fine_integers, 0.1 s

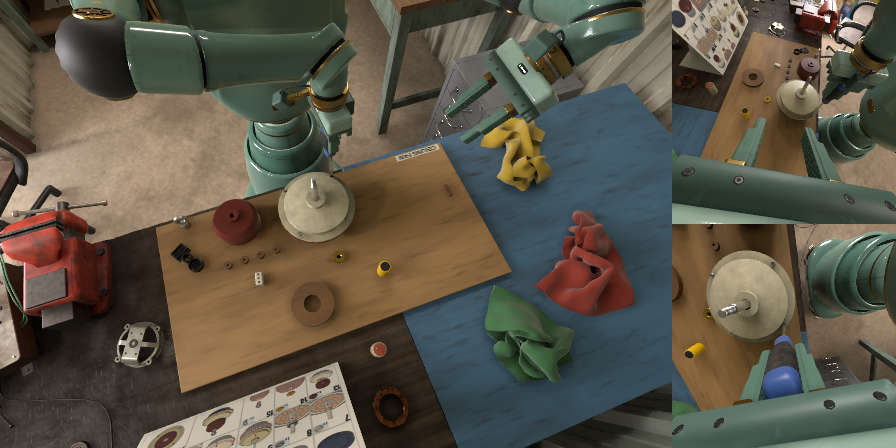R 362 55 216, 1 0 -100, -100 -5 -1, 29. L 501 237 359, -1 -71 -70, -100 1 0, 45. Base. Camera 770 -78 801, -36 13 -93, 34 94 0
36218,5452,21648,-22764,21582,-109,2875,50079,23705,35937,17454,-17616,7273,4529,0,0,0

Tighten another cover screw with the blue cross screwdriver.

36044,5479,21204,-17102,26424,-193,1894,50124,23723,35925,17457,-17614,7272,4529,3,-2,0
